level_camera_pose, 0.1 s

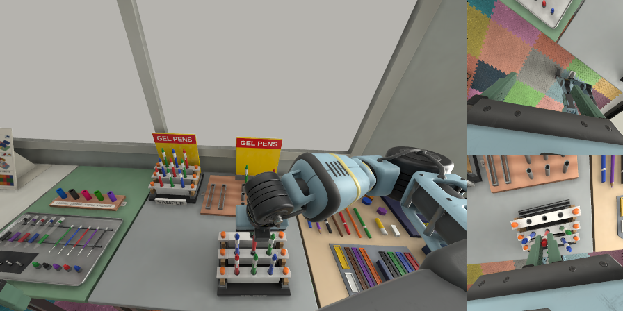R 61 447 270, 0 96 28, 100 0 1, 11. L -447 411 88, -1 100 0, 96 0 27, 110. Base. Head -16 36. Camera 647, 0 59 81, 100 0 0
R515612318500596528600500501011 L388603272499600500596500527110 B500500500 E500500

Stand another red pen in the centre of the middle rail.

R515613318500596528600500501008
